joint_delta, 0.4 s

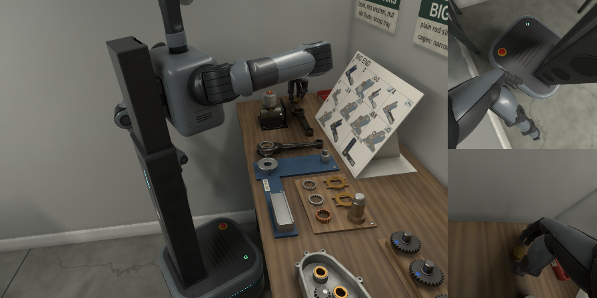R joints 89 37 -89 85 -115 51 -122, 588 65 890, 0 0 -100, 93 35 0, 52, tips 17 13 124, 27 81 125, 6 81 125, -13 40 66. L joints -49 17 -18 88 29 -51 -26, -62 238 469, -75 -5 -66, -62 42 67, 96, tips 17 13 122, 29 -106 123, 6 -107 125, -18 -107 121. Torso joints 620. Base. Camera -265 -980 1501, 34 77 -54, 88 -46 -12

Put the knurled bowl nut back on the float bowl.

R493494495495489492507488t501510500i500493500m500493499r500500499 B500500500
